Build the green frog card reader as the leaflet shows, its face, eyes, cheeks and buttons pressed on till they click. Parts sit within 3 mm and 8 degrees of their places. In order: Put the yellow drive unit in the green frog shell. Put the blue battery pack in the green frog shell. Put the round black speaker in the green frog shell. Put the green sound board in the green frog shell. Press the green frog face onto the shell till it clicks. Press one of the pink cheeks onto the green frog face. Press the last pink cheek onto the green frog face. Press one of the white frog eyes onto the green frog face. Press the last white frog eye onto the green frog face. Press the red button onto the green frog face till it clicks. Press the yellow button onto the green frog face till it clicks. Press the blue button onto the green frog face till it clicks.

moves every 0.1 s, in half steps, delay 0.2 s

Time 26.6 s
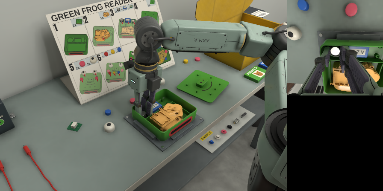C539 R497628390493600494575509565023e591579395

hold
R500492500
R500484500
R502476499
R504472499
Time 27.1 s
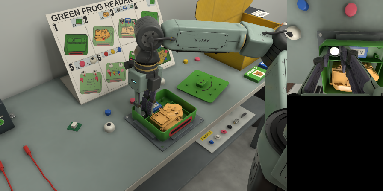C539 R498627390493600494575509566025e591579395

R506464500
R500458500500500500515
R483456499504504502500
R463460497512512505500
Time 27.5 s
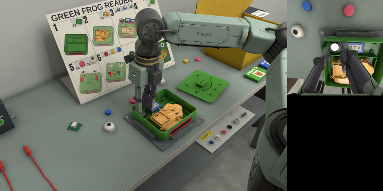C539 R498621390493600494575509566025e591576394

R437474493523530515500
R414490492533546527500e463460497
R402502489530556538500e460468500
R396504489519558541500e451478505
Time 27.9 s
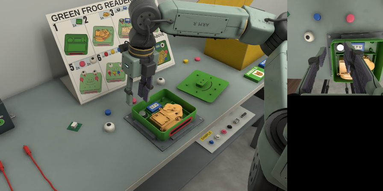C539 R491614389489599503581507558040e587569394

R389504487500560537500e427490512
R386506484482562526500e396526526
R398510485466558500500e371528521
R410512484458552478500e353518506
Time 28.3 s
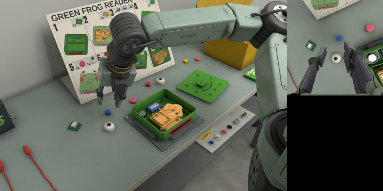C539 R470614387471592525594524524040e575564394

R422514485460544466500e351502488
R432522484467536465500
R453532490481522474500
R476534497
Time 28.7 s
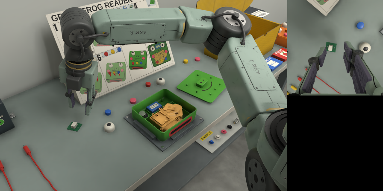C539 R451616383488599508597513482040e547568396

R496522501499502498500
hold
hold
hold
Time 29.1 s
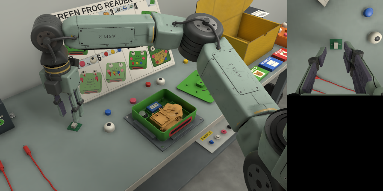C539 R445622382500600500596500471040e534570393

R500520497
R500538494
R502544496
R502532499500500500484
